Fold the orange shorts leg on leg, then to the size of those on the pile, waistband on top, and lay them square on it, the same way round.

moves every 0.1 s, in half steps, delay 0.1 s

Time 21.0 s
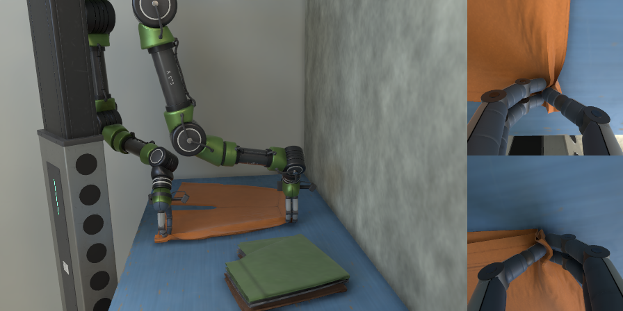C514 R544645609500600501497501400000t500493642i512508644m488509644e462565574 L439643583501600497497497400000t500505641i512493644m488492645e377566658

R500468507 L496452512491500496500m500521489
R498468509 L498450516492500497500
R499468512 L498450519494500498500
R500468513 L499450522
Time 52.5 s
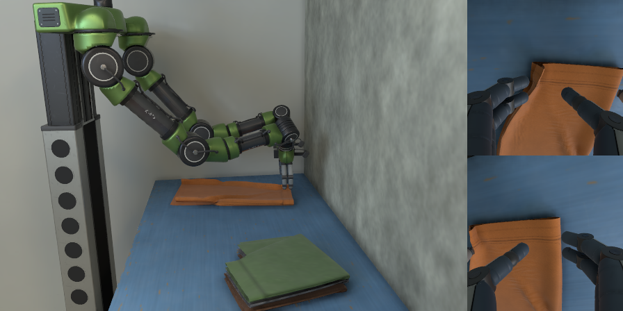C514 R547630655503600506493507400042t500470645i512529646m488529646e461581607 L549631691502600493494493400042t500530646i512471647m488471647e463587703

R500540496 L500540500500502502500
R500540496 L500540500
R498542496500500502500 L502540500
R500542496 L500540500502500502500
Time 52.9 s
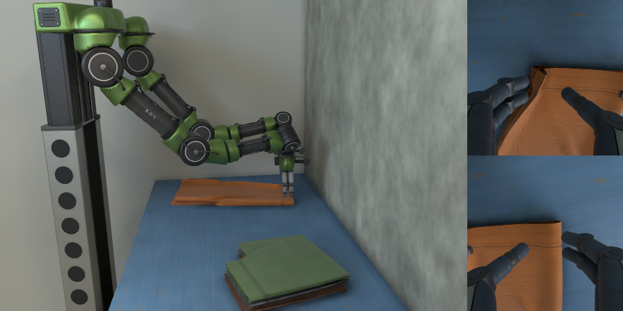C514 R547638655502600507494507400042t500470645i512529646m488529646e462581607 L549638691501600493493493401042t500530646i512471647m488471647e464586704

R500540496500500502500 L500538500
R500534496 L500532500
R498524496 L500526500500500502500
R498514498
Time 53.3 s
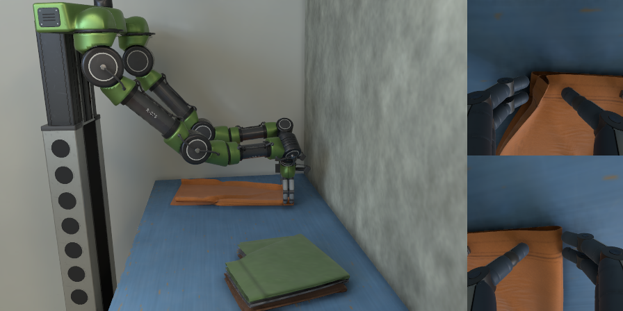C514 R547644655501600507494507400042t500470645i512529646m488529646e463580607 L550644692500600493493493400042t500530646i512471647m488471647e465586704

L498506498
hold
R498498498500500500500
hold
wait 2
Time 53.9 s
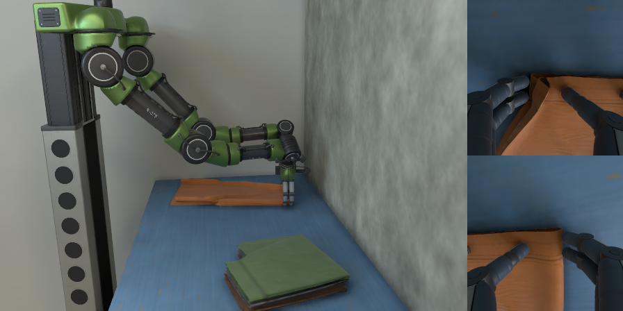C514 R547645655501600507494507400042t500470645i512529646m488529646e463579607 L550645692499600493493493400042t500530646i512471647m488471647e465585704

R498500498 L498502498
R498502500 L498504498
R498504500 L498506498
L498506498
R496502498 L498506498
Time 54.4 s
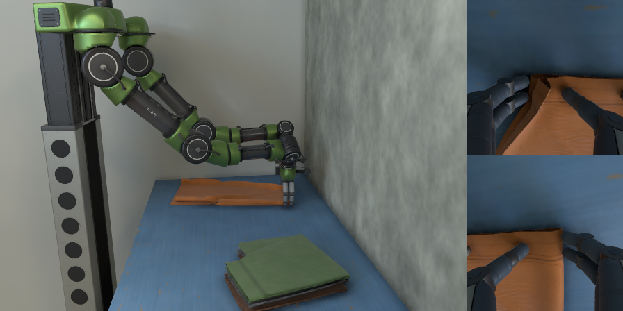C514 R547645655501600507494507400042t500470645i512529646m488529646e464579607 L550646691499600493493493400042t500530646i512471647m488471647e465585704

R496502498 L498508498
R496504498
L496504498t500501500
hold
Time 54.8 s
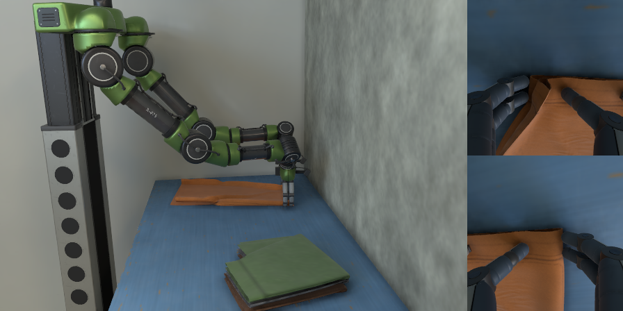C514 R547646655501600507494507400042t500470645i512529646m488529646e464579607 L550646691500600493493493400041t500529645i512471647m488471647e465585704

R500502498
hold
Lt500502501
hold
